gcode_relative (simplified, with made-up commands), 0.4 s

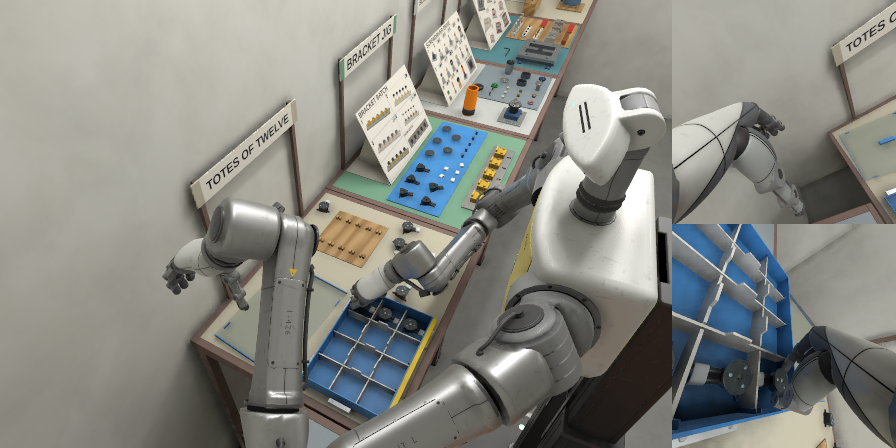R 479 -78 37, 36 -23 -90, 58 82 3, 20, tips 15 26 134, 16 76 135, 7 48 73, -11 45 65. L 601 307 490, 0 0 -100, -100 0 0, 104, tips 9 10 133, 25 -112 135, 6 -113 135, -11 -113 131. Base. Camera 185 668 1133, 32 -64 -70, -91 -41 -3

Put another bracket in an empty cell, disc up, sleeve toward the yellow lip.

T1 G91 G1 X0.2 Y0.4 Z-6.6 A0.0 B0.0 C0.0 S5.1
T1 M100 (thumb) 0.0 -2.2 1.0
T1 M100 (index) -0.1 2.3 0.8
